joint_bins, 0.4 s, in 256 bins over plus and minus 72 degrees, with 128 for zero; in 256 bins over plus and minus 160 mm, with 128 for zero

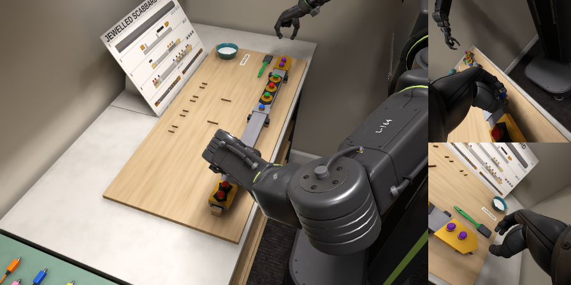R joints 85 92 -108 122 49 -42 48, 431 -385 125, 0 -1 -100, 100 1 0, 28, tips 12 19 104, 20 59 105, 6 60 105, -9 34 55, -18 33 50. L joints 84 70 -114 111 118 -49 -81, 372 241 73, 0 0 -100, 20 98 0, 11, tips 13 -26 104, 20 -49 106, 5 -51 105, -8 -33 49, -18 -33 45. Torso joints 733. Base. Camera 237 763 744, 28 -64 -71, -93 -37 -3

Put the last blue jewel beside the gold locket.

128 128 128 128 128 128 128 90 128 128 128 128 128 128 128 128 128 128 128 128 128 128 128 137 137 118 143 94 156 198 0 128 126 128 128 129 127 128 129 128 127 127 127 128 127 127 127 128 128 128
